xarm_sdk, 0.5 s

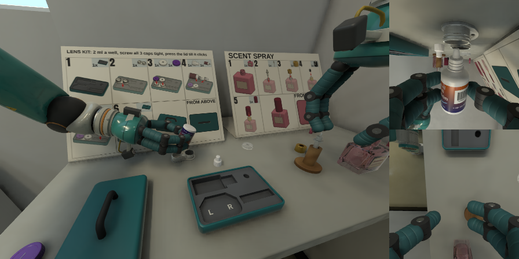R 313 -289 131, -1 0 -100, 100 6 -1, 32, tips 0 -25 145, 12 24 147, -12 24 147. L 464 -63 66, -13 -95 -27, 99 -14 0, 26, tips 0 22 145, 12 -21 146, -12 -21 146. Base. Head -14 26. Camera 194 -23 216, 87 -22 -44, -25 -97 0
right.set_servo_cartesian([313.2, -288.5, 130.6, -179.7, -0.1, 93.2])
right.set_gripper_position(216)
right.move_thumb(0.0, -25.1, 145.5)
right.move_index(11.5, 24.0, 146.7)
right.move_middle(-11.5, 24.0, 146.7)
left.set_servo_cartesian([464.0, -62.5, 65.9, -180.0, 74.1, 82.1])
left.set_gripper_position(173)
left.move_thumb(0.0, 21.9, 145.1)
left.move_index(11.5, -20.9, 146.4)
left.move_middle(-11.5, -20.8, 146.1)
base.move(0.0, 0.0, 0.0)
head.move(-14.2, 25.8)

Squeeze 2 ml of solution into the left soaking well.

right.set_gripper_position(217)
right.move_thumb(0.0, -25.9, 145.5)
right.move_index(11.5, 24.1, 146.7)
right.move_middle(-11.5, 23.7, 146.5)
left.set_servo_cartesian([464.0, -62.5, 66.0, -180.0, 74.1, 82.1])
left.set_gripper_position(75)
left.move_thumb(0.0, 9.2, 140.8)
left.move_index(11.5, -11.8, 143.4)
left.move_middle(-11.5, -10.0, 142.4)
head.move(-14.3, 25.7)
